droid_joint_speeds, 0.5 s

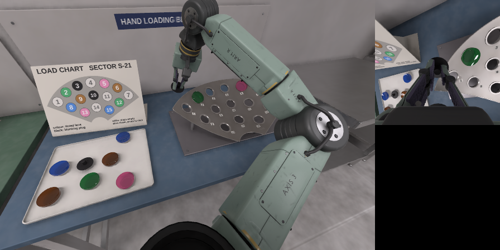R joints 53 103 -59 96 -78 93 -130, 765 35 1077, 35 27 -90, 6 -96 -26, 14. Torso joints 599. Base. Head 0 42. Camera 239 0 1335, 74 0 -67, 0 -100 0

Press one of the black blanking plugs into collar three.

[0.24, -0.25, 0.00, -0.32, -0.14, -0.14, -0.53, 1.00, 0.000, 0.000, 0.000, 0.000, 0.00, 0.00]
